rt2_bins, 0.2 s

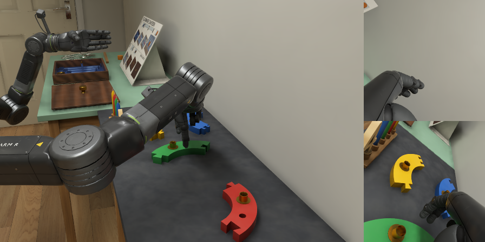R 676 -228 851, 8 6 -100, 37 93 8, 61, tips 15 9 124, 24 85 126, 7 85 126, -10 40 66, -21 39 60. L 569 202 1072, 29 -95 9, -96 -29 -1, 96, tips 15 12 123, 21 -106 124, 4 -106 125, -13 -107 122, -28 -104 102. Camera 244 -996 1255, 45 81 -38, 87 -49 0

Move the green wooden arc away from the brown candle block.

0 125 131 127 128 128 150 92 128 128 128 128 128 128 128 128 128 128 128 128 128 128 128 128 128 128 128 128 128 0 128 128 128 128 128 128 128 128 128 128 128 128 128 128 128
